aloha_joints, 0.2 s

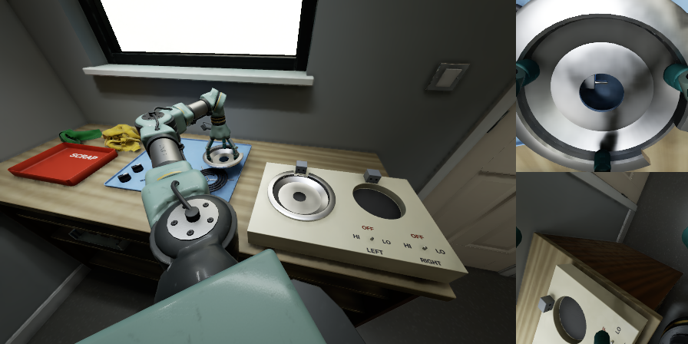R joints 104 20 -82 53 -106 78 -27, 744 -85 1305, 52 41 -75, -57 -49 -66, 142, tips 0 -82 147, 71 41 147, -71 41 147. L joints 87 100 -88 64 -124 112 -6, 211 760 1070, -2 -5 -100, 39 92 -6, 118, tips 0 65 144, 60 -33 148, -58 -33 148. Torso joints 482. Base. Head 64 40. Camera 63 80 1527, 33 69 -65, 90 -44 0
[1.523, 1.752, -1.537, 1.124, -2.172, 1.962, -0.100, 0.83, 0.000, 0.065, 0.144, 0.060, -0.033, 0.148, -0.058, -0.033, 0.148, 1.817, 0.344, -1.437, 0.930, -1.856, 1.367, -0.474, 1.00, 0.000, -0.082, 0.147, 0.071, 0.041, 0.147, -0.071, 0.041, 0.147, 0.482, 0.000, 0.000, 0.000, 1.116, 0.698]

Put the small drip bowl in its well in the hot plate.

[1.511, 1.752, -1.494, 1.130, -2.205, 2.004, -0.116, 1.00, 0.000, 0.084, 0.140, 0.082, -0.046, 0.139, -0.081, -0.045, 0.139, 1.817, 0.371, -1.437, 0.980, -1.858, 1.368, -0.457, 1.00, 0.000, -0.082, 0.147, 0.071, 0.041, 0.147, -0.071, 0.041, 0.147, 0.482, 0.000, 0.000, 0.000, 1.116, 0.698]
